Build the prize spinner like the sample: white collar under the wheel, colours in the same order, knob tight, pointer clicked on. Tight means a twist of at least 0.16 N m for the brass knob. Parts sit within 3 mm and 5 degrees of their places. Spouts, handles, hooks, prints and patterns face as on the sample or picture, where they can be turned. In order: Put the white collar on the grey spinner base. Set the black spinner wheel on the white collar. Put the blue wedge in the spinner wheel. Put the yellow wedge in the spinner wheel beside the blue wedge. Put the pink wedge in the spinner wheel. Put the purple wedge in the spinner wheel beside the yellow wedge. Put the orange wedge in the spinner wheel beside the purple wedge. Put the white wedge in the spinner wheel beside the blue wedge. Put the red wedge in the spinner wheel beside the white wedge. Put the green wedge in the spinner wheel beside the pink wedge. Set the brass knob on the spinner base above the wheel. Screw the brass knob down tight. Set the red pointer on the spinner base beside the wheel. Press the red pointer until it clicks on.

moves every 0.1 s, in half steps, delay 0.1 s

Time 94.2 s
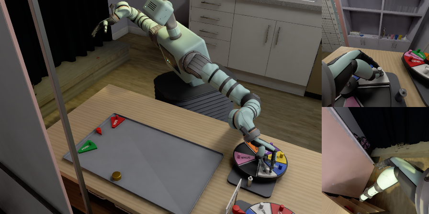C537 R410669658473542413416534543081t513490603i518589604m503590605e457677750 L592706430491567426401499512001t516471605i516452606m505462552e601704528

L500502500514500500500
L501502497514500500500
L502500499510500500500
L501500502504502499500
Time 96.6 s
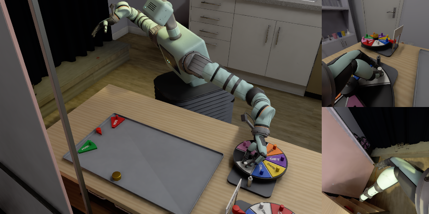C537 R410669658473542413416534543081t513490603i518589604m503590605e457678750 L575708439437574476463499593001t515471605i514453606m505462552e609703538

L492498517500530500500
L492498517500530500500t502489497i502511496
L496498515501524502500t501496499i501504499
L500496510501514502500t500501500i500499500
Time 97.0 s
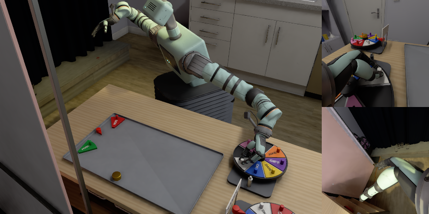C537 R410669658473542413416534543081t513490603i518589604m503590605e457678750 L573708442433574490484499599002t514472605i514453606m505462552e608704538

L501496504500506500500i500499500
Lt501502500i500498500
Lt501502500i500498500
Lt500506499i499493499m500500501
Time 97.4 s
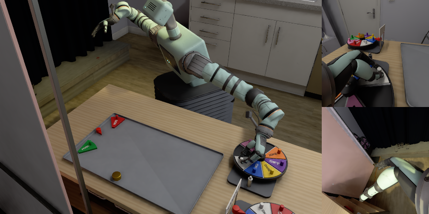C537 R410669658473542413416534543081t513490603i518589604m503590605e457678750 L573708443433574492487499599005t515474605i514450606m505462552e608703537

Lt499507499i499491499m500503503
Lt498504500i499493500m500500505
L501498502m500501507
Lm500499506
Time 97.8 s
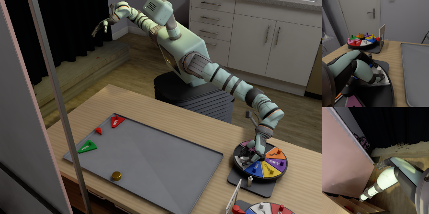C537 R410669658473542413416534543081t513490603i518589604m503590605e457678750 L573708443433574492487498599014t513480605i513442606m505463557e608704537

L500498500m500500505
Lm500500503
L501498502i500501499
Lm500500501
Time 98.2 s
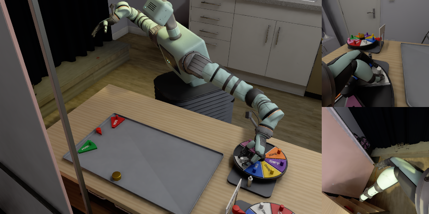C537 R410669658473542413416534543081t513490603i518589604m503590605e457678750 L573708443433574492487498599014t513479605i513442606m505464562e608704537

L504486502
L507468503
L493458512500502500500
L470456527500504500500
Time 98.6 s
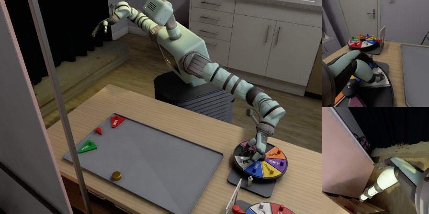C537 R410669658473542413416534543081t513490603i518589604m503590605e457678750 L573703444433574492487498599013t513479605i513443605m505463562e609700537

L445466540500510500500
L425480546501520502500
L415494549501528502500e495508496
L410500549501532502500e490518492
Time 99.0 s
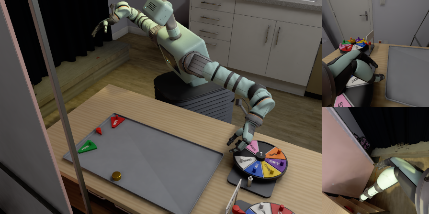C537 R410669658473542413416534543081t513490603i518589604m503590605e457677750 L557699453433574501500498600013t513479605i513443605m505463562e610699538

L410500549499534503500
L410502549499536503500
L408502550501536502500
L408502550501534502500
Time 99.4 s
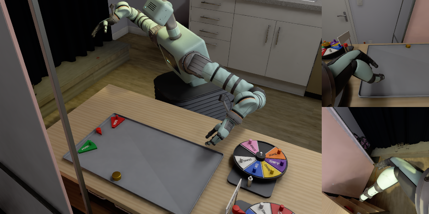C537 R410669658473542413416534543081t513490603i518589604m503590605e457678750 L537700465435573519526498597013t513479605i513443605m505463562e607701535

L410502549499534503500
L410502549499536503500
L408502550501536502500e466506460
L408502550501536502500
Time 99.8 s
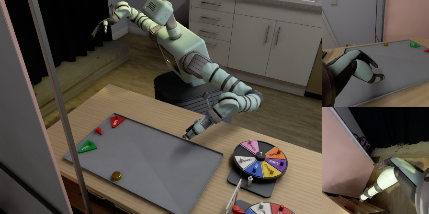C537 R410669658473542413416534543081t513490603i518589604m503590605e457678750 L517701476441573535549498587013t513479605i513443605m505463562e602702528

L408502550501534502500
L408502550499534503500
L408502550499534503500
L408502550501534502500
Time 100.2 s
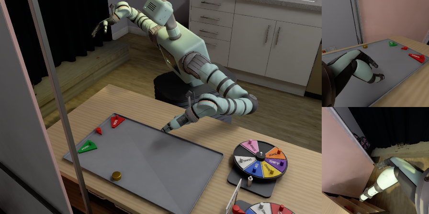C537 R410669658473542413416534543081t513490603i518589604m503590605e457678750 L497702487451572549570499571013t513479605i513443605m505463562e593700519

L408502550501534502500
L407502549502534503500
L407502549501534504500
L408502550499534503500e416478455
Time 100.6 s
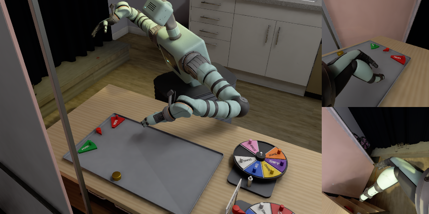C537 R410669658473542413416534543081t513490603i518589604m503590605e457678750 L477704499465571561586499551013t513479605i513443605m505463562e579695509

L408502550501532502500e412478460
L410500549501530502500
L419502545499524503500
L431504540499516503500
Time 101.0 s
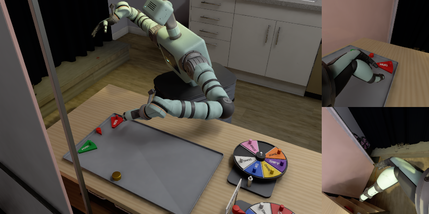C537 R410669658473542413416534543081t513490603i518589604m503590605e458677750 L460705508479571568595498531013t513479605i513443605m505463562e564691503

L443508534499510503500
L457512529
L473516524
L489516515
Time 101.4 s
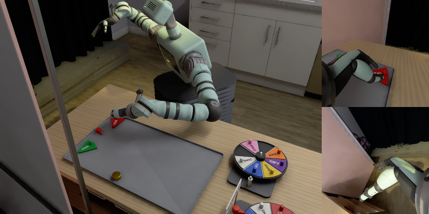C537 R409669658473542413416534543081t513490603i518589604m503590605e458677750 L448709516483570569597499525013t513479605i513443605m505463562e551694500

L498510508
hold
hold
L500498500
hold
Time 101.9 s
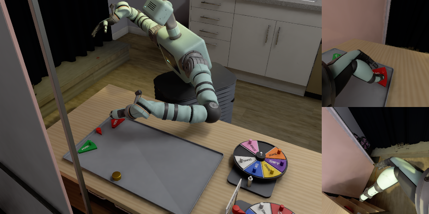C537 R410669658473542413416534543081t513490603i518589604m503590605e458677750 L448710517482570569597500525013t513479605i513443605m505463562e550695500

hold
L500508510
L496520519498502501500t500496500i500501501
L495520518t500494500i500503501
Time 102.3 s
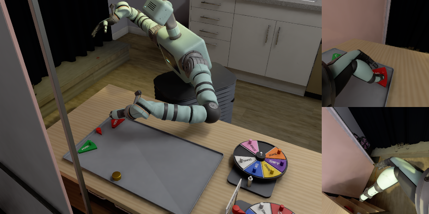C537 R410669658473542413416534543081t513490603i518589604m503590605e458677750 L447712518482571569597500525013t513479605i513443605m505463562e550696500

L496516515i500504500
Lt499494500i500506500
Lt499494500i500506500
Lt500495500i501505500
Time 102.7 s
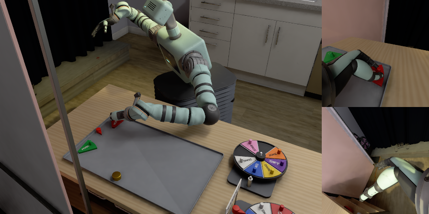C537 R409669658473542413416534543081t513490603i518589604m503590605e458677750 L446715521483571569597500525005t513473605i513447606m505463562e549698501

Lt500494500i501507500
Lt501496498i501505498
L501498502t501491496i501510496m500500498
Lt501486494i502514494m500500497
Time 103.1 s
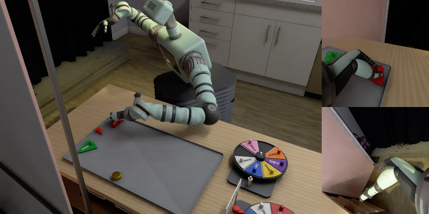C537 R410669658473542413416534543081t513490603i518589604m503590605e458677750 L446715521483571568597500525001t513471605i513450606m505463562e549698501

L503494501t501485495
L503478501m500500497
L504458499t502486495m500500497
L519442492500498500500
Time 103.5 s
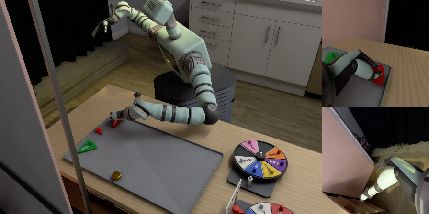C537 R410669658473542413416534543081t513490603i518589604m503590605e458677750 L446714521483571569597500525000t512470604i513451605m505463559e549697500

L538438484500496500500m500500497
L564450473500490500500
L586466463503484501500e583476516
L596480459504478499500m500500498e587510525
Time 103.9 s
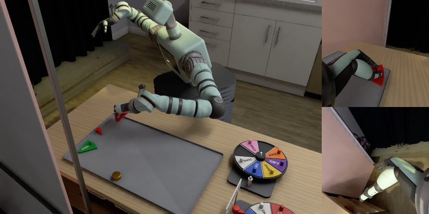C537 R409669658473542413416534542081t513490603i518589604m503590605e457678750 L456701516478571567595500531000t513470604i513451605m505463556e563687502

L596490456504474499500e589536534
L598490455503470501500e583540540
L600492456503470498500m500499498
L599492457503470498500
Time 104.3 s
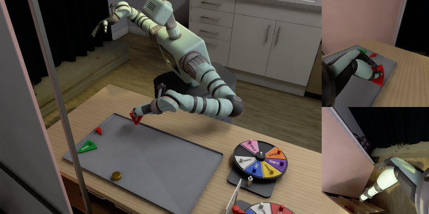C537 R410669658473542413416534543081t513490603i518589604m503590605e457678750 L474699507466569564588500547000t513470604i513451605m505463554e577693508

L598492455504470499500
L598492455503472501500
L599492457503470501500
L599492457504470499500
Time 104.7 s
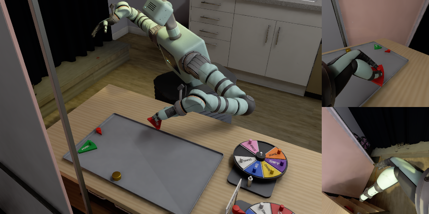C537 R410669658473542413416534543081t513490603i518589604m503590605e457678750 L497698495451567555573498568001t513470604i513451605m505462553e596701522

L599492457504470499500
L598492455503470501500
L598492455503470501500
L597492458503470501500e528508541
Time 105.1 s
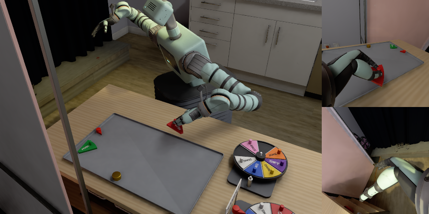C537 R410669658473542413416534543081t513490603i518589604m503590605e457678750 L518696485439566544556497583001t513470604i513451605m505462553e605702532

L597492458504470502500
L599494457504470502500
L599494457501468502500
L599494457501468502500
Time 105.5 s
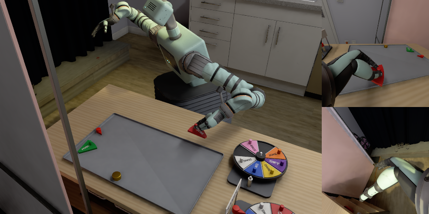C537 R410669658473542413416534543081t513490603i518589604m503590605e457678750 L539694475429564531536495593001t513470604i513451605m505462553e610702540

L597494458502470503500
L596498459502470503500e510498518
L591500460501472502500e505502511
L583504463501480502500e502498503
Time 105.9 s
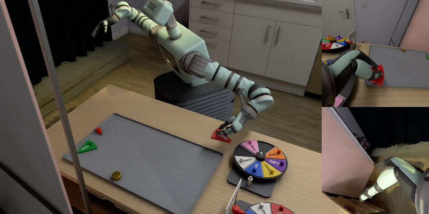C537 R410669658473542413416534543081t513490603i518589604m503590605e457677750 L559693465423562515515495599001t513470604i513451605m505462553e613701544

L571510469503486501500e499500498
L552518477
L536526485500496500500
L519526492
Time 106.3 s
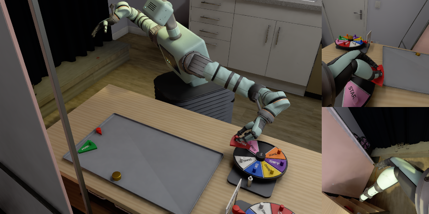C537 R410669658473542413416534543081t513490603i518589604m503590605e457678750 L572697459421561510507493600001t513470604i513451605m505462553e612702543

L506520498499498498500
L501510502
hold
hold
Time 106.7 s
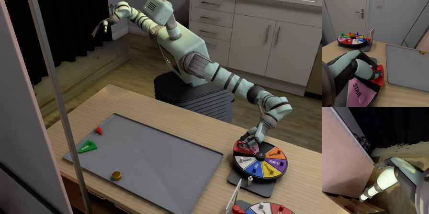C537 R410669658473542413416534543081t513490603i518589604m503590605e457678750 L573701458422561508506494600001t513470604i513451605m505462553e612704544

hold
L503498505501502502500
L506502505499504503500
L505508504499504503500
L502512503501502502500
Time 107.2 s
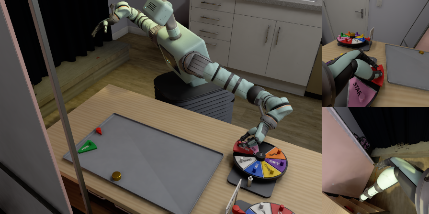C537 R410669658473542413416534543081t513490603i518589604m503590605e457678750 L574701458421561510507494600001t513470604i513451605m505462553e611705544

L502512503
L504510502
L504508499499500498500
L508506497498500497500
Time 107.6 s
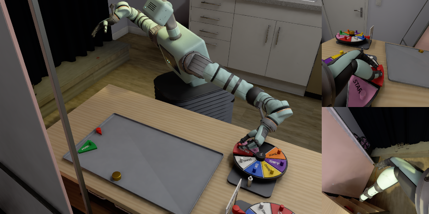C537 R410669658473542413416534543081t513490603i518589604m503590605e457678750 L574705459421560511508493599001t513470604i513451605m505462553e611707544

L506504498494500492500
L504502499492500488500t502490497i502510497
L501502502491500487500t501497499i501503499
L498500504494500487500t500501500i500499500
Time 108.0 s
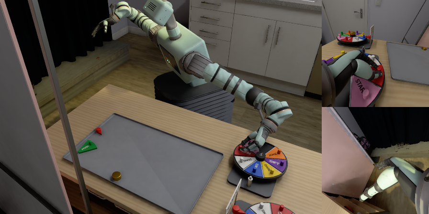C537 R410669658473542413416534543081t513490603i518589604m503590605e457678750 L575706458425566508508497600001t513470604i513450606m505462553e611707545

L498498504495500493500t500501500
L499498503498500497500t499502500i499498500
Lt500502500i500498500
Lt500506500i500494500m500500501
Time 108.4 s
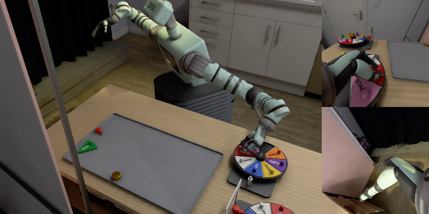C537 R410669658473542413416534543081t513490603i518589604m503590605e457678750 L575707458429570506508500600004t513472605i513448606m505462553e611707546

Lt500507500i500494500m500500502
Lm500501506
Lm500500505
Lm500500505
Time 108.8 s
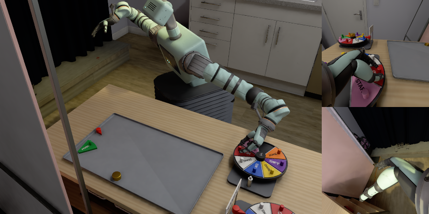C537 R410669658473542413416534543081t513490603i518589604m503590605e457678750 L575707458429570506508499600013t512478605i513442606m505463556e611707546

L503490501m500499503
L506474501m500500502
L504454502m500500502
L493436505e505466487
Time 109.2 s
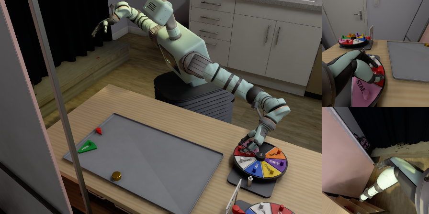C537 R410669658473542413416534543081t513490603i518589604m503590605e457678750 L575704458429570506508499600014t512479605i513442606m505462560e612704545

L471432508499500496500
L437448511499500491500m500500501
L408470514499500488500
L396488515499500488500m500501501
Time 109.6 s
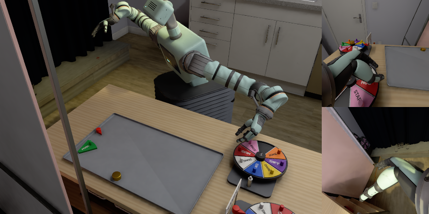C537 R410669658473542413416534543081t513490603i518589604m503590605e457677750 L568693459431572506508499600014t512479605i513442606m506462561e613697543

L395496516498502487500
L398498517498502487500e484478465
L398500517499500488500e481472462
L395500516499500491500e474464455
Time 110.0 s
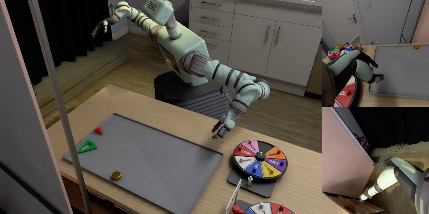C537 R410669658473542413416534543081t513490603i518589604m503590605e457678750 L542692463440580505508499600014t512479605i513442606m506463562e610690536

L395498516499502491500
L396500515499502491500
L398500517498500494500
L398498517499500496500
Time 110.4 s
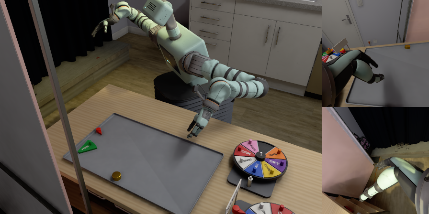C537 R410669658473542413416534543081t513490603i518589604m503590605e457678750 L519693466446584505509499600014t512479605i513442606m506463562e602680525

L398498517499500496500
L396500515
L396500515499500498500
L399498515
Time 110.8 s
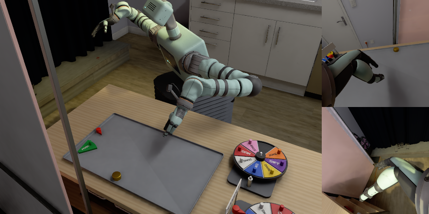C537 R410669658473542413416534543081t513490603i518589604m503590605e457678750 L496694469449586505508499600014t512479605i513442606m506463562e587670513

L399498515
L398500517
L399500515499502503500
L399498515499502506500
